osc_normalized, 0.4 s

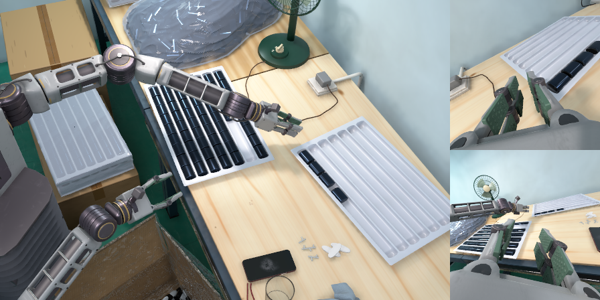R 588 207 214, 43 87 -23, 70 -48 -53, 50. L 830 680 86, 80 35 -48, 39 -92 -1, 20. Camera 1043 -544 1432, -23 60 -77, 93 37 1

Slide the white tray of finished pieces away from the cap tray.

[0.000, 0.000, 0.000, 0.000, 0.000, 0.000, 0.11, -0.256, -0.078, 0.362, 0.001, -0.005, 0.004, 0.65]
